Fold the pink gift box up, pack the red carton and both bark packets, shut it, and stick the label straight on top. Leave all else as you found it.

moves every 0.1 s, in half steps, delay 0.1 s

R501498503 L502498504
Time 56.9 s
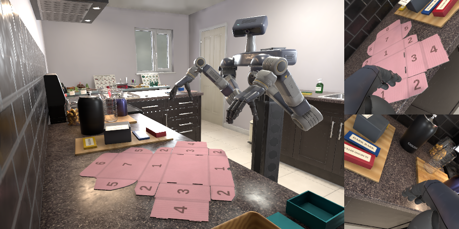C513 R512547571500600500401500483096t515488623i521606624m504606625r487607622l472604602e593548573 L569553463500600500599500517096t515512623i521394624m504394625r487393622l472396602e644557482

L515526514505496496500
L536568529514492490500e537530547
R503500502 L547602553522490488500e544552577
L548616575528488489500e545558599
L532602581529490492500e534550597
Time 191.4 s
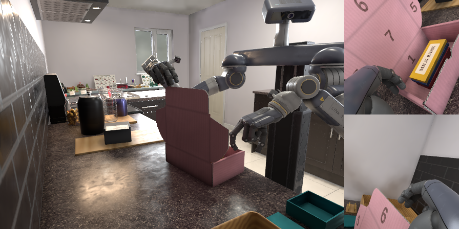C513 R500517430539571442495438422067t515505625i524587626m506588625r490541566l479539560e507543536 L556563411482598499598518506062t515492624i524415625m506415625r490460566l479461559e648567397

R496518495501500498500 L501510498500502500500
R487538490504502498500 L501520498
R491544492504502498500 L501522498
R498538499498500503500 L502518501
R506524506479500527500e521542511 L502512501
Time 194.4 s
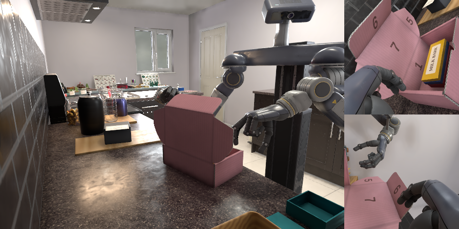C513 R492541462474532409579452461066t515506625i524585625m506588625r490540566l478539559e536577548 L554556400460590482591535476062t515492624i524416625m506414626r490460566l479461559e656569400

R409516514501502543500 L493478446457540539500
R415516511501504540500i500501500 L493478444455540538500
R449508506500504526500 L493478444455540538500
R485502502 L493478444455542538500
L493478444455542538500
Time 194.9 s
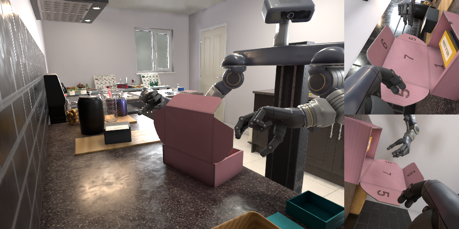C513 R474543464465524410588476459067t515506625i524587626m506588625r490540566l478539559e527571548 L550549385424560474558543431063t515492624i524415625m506414626r490460566l479461559e659572405

L493478444453542537500
L491480443453540537500
L489480446458538537500
L494486468474524524500
L499494490
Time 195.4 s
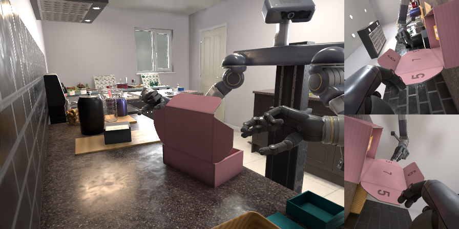C513 R474544464464524410588476459067t515506625i524587626m506588625r490540566l478539559e527571548 L547543371404525488518525405063t515492624i524415625m506414626r490460566l479461559e649567397

L502498501497500501500
hold
hold
L502500501
hold
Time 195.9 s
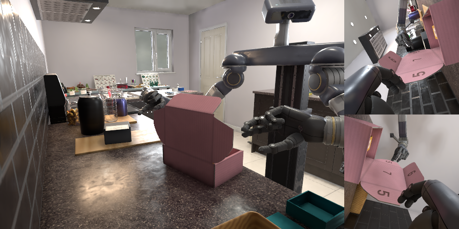C513 R474543464464524410588476459067t515506625i524587626m506588625r490540566l478539559e527571548 L547543371404524488518524405063t515492624i524415625m506414626r490460566l479461559e649567397

L502500504
R503498502
hold
hold
hold
R478508449500490500500t500502500i500499500m500499500 L483506497500492500500
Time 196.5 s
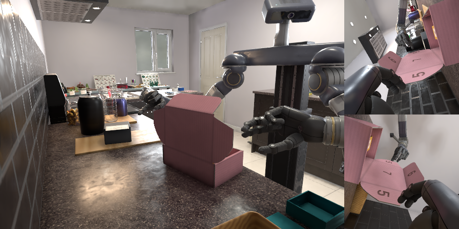C513 R474543464464524410588476459067t515506625i524587626m506588625r490540566l478539559e527571548 L547543371404524488518524405063t515492624i524415625m506414626r490460566l479461559e649567397

R460514402500484500500t500507500i499497500m500497500r500500498l501500499 L464512494500484500500e491506504
R471510414500488500500t500502500i500499500m500499500r500500499l501500500 L460512496e490502501
R493504458t500506500i500497500m500496500r500500499l501500499 L473506502500496500500e489498498
R513498494t500498500i500501500m500501501r500500501l500500501 L498498515
R528496512 L515496528
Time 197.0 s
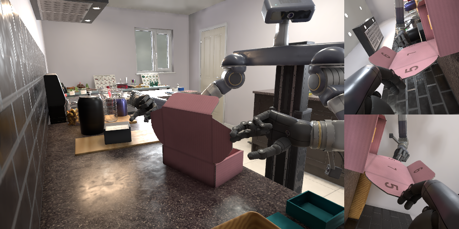C513 R468546448472524407591475466056t515511625i523583625m506581625r490540565l479539559e519564539 L539545370405525481525524406060t515492624i524415625m506419625r490460566l479461559e647568398

R532498517m501506501 L521498530m501494500
R531500515i500505500m501507501e515516517 L520500529m501492500
R531504515m501508501 L519504531m501491500
R535506512i501506500m501509501 L517506534m500490500
R540506508m501509501 L512506538m501489500
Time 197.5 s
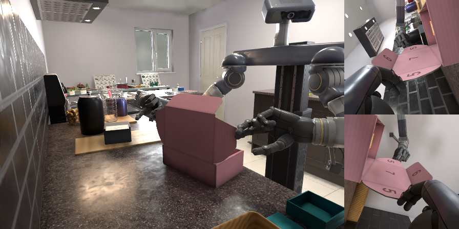C513 R474546453471524407591476466059t515508625i523582626m506581625r490540566l479539560e523568542 L545545375405524480525524406060t515492624i524415625m506420625r490460566l479461559e651572402

R541506502i501507499m501510500 L506506539m501488501
R540506497 L502506539
R538504493 L497502538e508510514
R536502492 L496502537
R534500491i500498501m501502500 L496500533m501498500
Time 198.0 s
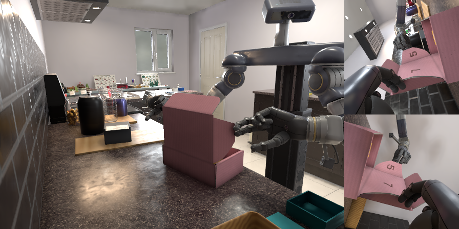C513 R483547453472524407591476466066t515508625i524589625m507589625r490540566l479539560e529573544 L546547385405524481525524406065t515492624i524415625m506410626r490460566l479461559e653576407

R532500487i500497501m500501500 L492498532m501499500
R531498484m501500500 L488498530m501500500
R529498480i500498500m500499500 L484498530m500501500
R522498483 L485498524
R491494518m500499500e493494512 L518494490m499501500
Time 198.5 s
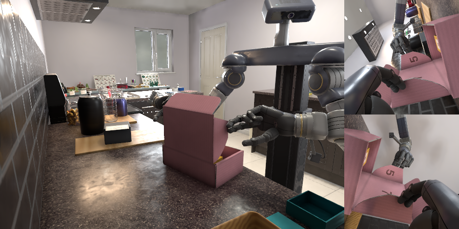C513 R492547449472524407591476466064t515508625i524586626m507588625r490540566l479539560e533576543 L543547393405525481525524406064t515492624i524415625m507411626r490460566l479461559e652578410

R458486556503502495500e480482525 L552486455507498497500m499501500
R447470566512508472500m499499500e465468525 L559470443526494485500
R452456555522512450500e456456525 L550456446546488475500m500501500e528454451
R457452539528514440500 L537452452556486467500m500501500e525444445
R464456527529516438500m500499500 L525458459560484464500m500501500e519442446
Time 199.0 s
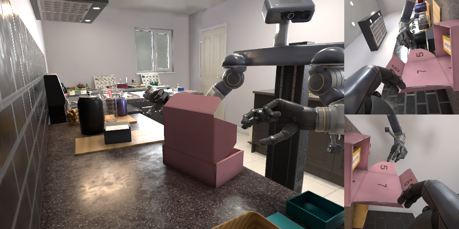C513 R482540461475542413580458457063t515508625i524586625m506587625r490540566l479539560e524567549 L554540382411542483535542416063t515492624i524415625m506413625r490460566l479461559e658569401

R474468512529516438500 L508470472562484465500e511446452
R484482495530516436500 L492482486562484465500e501452461
R494496475530516436500 L476494497561484467500e491458466
R502506463527516437500 L465506504559484466500e486462470
R505512458527516437500 L460512508560484464500e479464470
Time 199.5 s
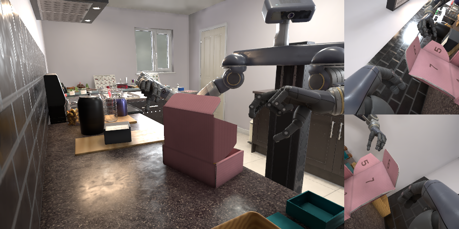C513 R477537461499573432539437432063t515508625i524586625m506586625r490540566l479539560e515556549 L553536377431573506563563455063t515492624i524415625m506414626r490460566l479461559e658557390

R507514455530516436500 L456514510562484465500e474466474
R507514455530516436500 L455514512561484467500e470468477
R507514459527514441500 L460514511555486468500e469472481
R505510477515510465500 L477508507533490481500e480482487
R504502493505504489500 L493502503511496493500
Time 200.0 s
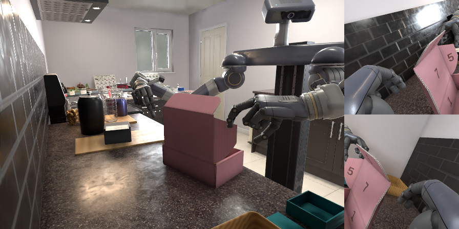C513 R479541450533579449497447416063t515508625i524586625m506586625r490540566l479539560e511550544 L543540381452579538584554494063t515492624i524415625m506414626r490460566l479461559e652549385

R503498502 L502498504
hold
hold
hold
R505500451507498493500 L460500511507498493500
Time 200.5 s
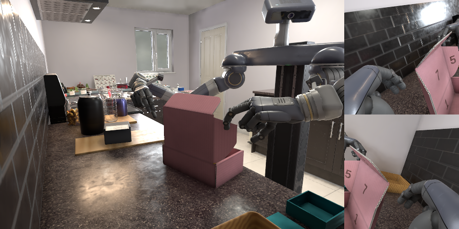C513 R480541449536579450493449414063t515508625i524586625m506586625r490540566l479539560e511550543 L542541381454579541586551498063t515492624i524415625m506414626r490460566l479461559e651549385

R515498408513496487500 L424498523513496487500
R537500417511496490500 L431500542511496490500
R557500453 L461500558e479492496
R560496483 L487494563
R549494500497500501500 L500494552
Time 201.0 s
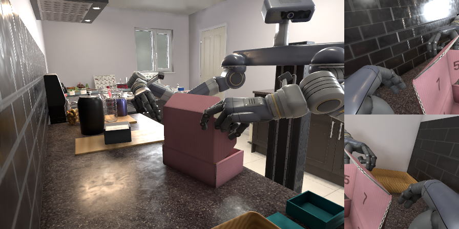C513 R488541433543579456492455411063t515508625i524586625m506586625r490540566l479539560e509548534 L528541391459579546589545504063t515492624i524415625m506414626r490460566l479461559e642545382

R544498501495500504500e508518514 L503498544495500504500
R543500499490500508500e513524517 L500502542491500511500
R543506510481500519500t502502500e526544526 L512506541483500520500
R541510525473500528500e540562534 L530510540473500528500t502498501
R540514534468500532500t503503500e551572536 L536514537468500532500t502497501
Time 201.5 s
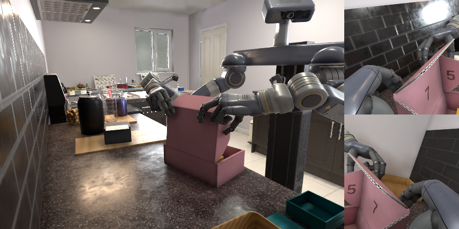C513 R499542434534578448497446416064t513507624i524586625m506586625r490540566l479539560e515558541 L530541402450578537584554499064t514494624i524415625m506414626r490460566l479461559e648552386

R538520533468500532500 L534520536467500534500t503497501
R535524531468498532500t504502500 L532524532470500533500
R531526529468498532500t505502500 L530528531470502533500e536576574
R531530526468500532500 L530532531468502532500t504499500e530576587
R531534526468500532500t505501501 L529536530468500532500t502500500i500501500m500501500e522578601
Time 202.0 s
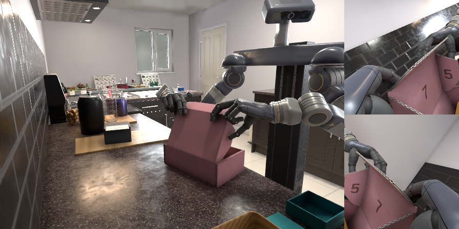C513 R507547442511567426517426435062t514509624i524586625m506586625r490540566l479539560e534577547 L538547409427566515563575479062t514491625i524414625m506414626r490460566l479461559e659572404

R526536526468500532500 L525536525470500533500t501496500i500504500m500504500r500500499l500500499e511574611
R521536523469500530500 L522536521472500530500t501495500m500504499r500500497l500499498
R518534521474498526500 L523534517474502526500t501494499i500504500m500504499l501500497
R513530517479498522500 L519530512480500525500t501494500i500505500m500503500r500500497l501499497
R507518511487500513500 L513528498504496524500m500502500r500500497
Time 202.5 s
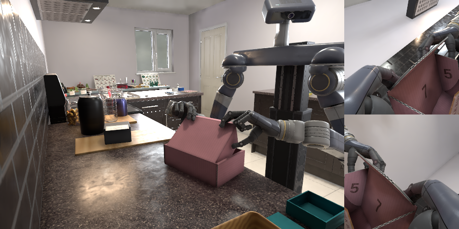C513 R512555447496545411539419457062t516509625i524586625m506586625r490540566l479539560e555588545 L544555414411545500541581459057t514489624i524415625m506418625r490460564l479461557e659588436

R504508505 L507526488526496523500t501497500l500499498e449522605
R502502501499500502500t502500500 L505520489527500521500t501500500r500499498e463510567
Rt501501500 L504516493519504519500t501500500i500504500m500501500e490502524
L505512496r500499500l500500501
L503508499503502502500r500500502l500501502
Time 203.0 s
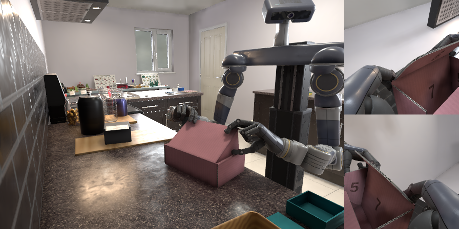C513 R512556448493541409543419460063t516508625i524586625m506586625r490540566l479539560e557588544 L545559412404526505524593473050t514484624i524418626m506420625r490459561l479460554e652591451

Rt501501499 Lt501502500i500503500
Rt500501499 L502504501r500500502l501501502
Lt501503500
Lr500500501
Lr500500501l500500501
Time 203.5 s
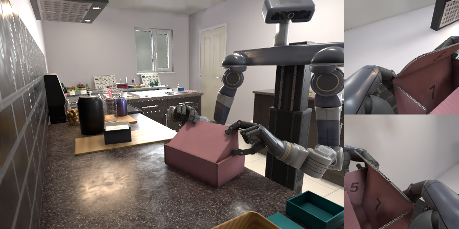C513 R512556448493542409543419460063t515507624i524586625m506586625r490540566l479539560e557588544 L545559412403526505523594473049t514484624i524418626m506421625r490459563l479461557e651591451

R500494504t501502501
R482474522 L502508501
R465452542503498502500 L502510501r500500501e512498491
R478442547521492511500t499500500 Li500503500
R506442539538486522500e400444544
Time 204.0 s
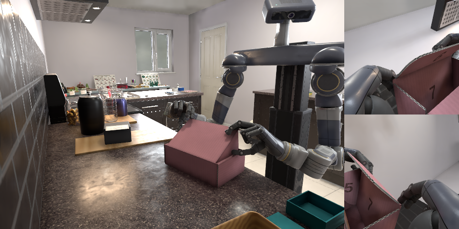C513 R508550454494544411545421458062t516509625i524586625m506586625r490540566l479539560e547584548 L545560412403525505523594474048t513482624i524418626m506421625r490459565l479461558e653591450

R527450529548484530500e393426544
R541460518551482532500e396414532
R551464508551482532500e399402515
R561470500549486531500e406394500
R578484478542494531500
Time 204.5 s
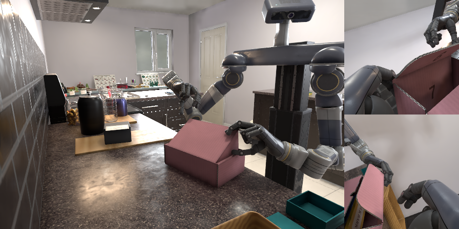C513 R515540460490575435568457440062t515508624i524586625m506586625r490540566l479539560e524565555 L545560412403525505523594473048t513482624i524417626m506421625r490459565l479461558e653591450

R592502454535502531500
R598514436524508526500
R594524432514512523500e461436419
R574538438507510516500
R551548449504506509500
